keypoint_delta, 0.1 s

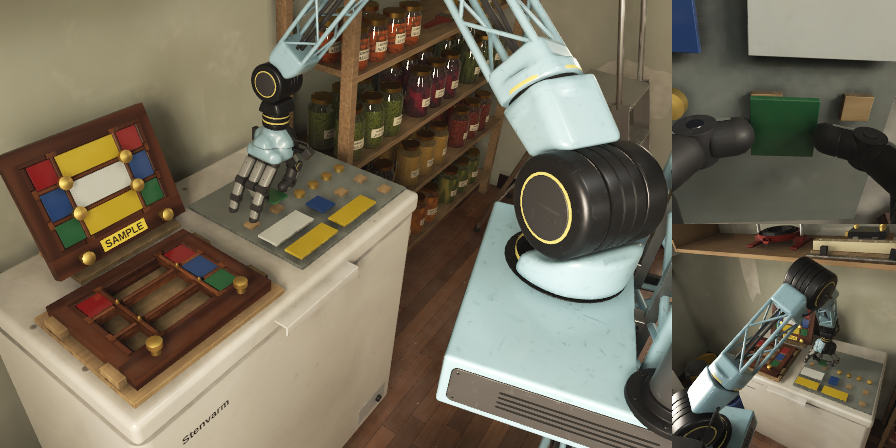R -118 738 1133, -5 100 -5, -60 -7 -80, 39, tips 0 -33 159, 30 98 175, 0 30 160, -30 99 174. Base. Camera 1649, 2 58 81, 100 -4 0

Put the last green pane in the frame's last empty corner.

R476479454494499487511502510t500511495i500497501m500483493r500496502
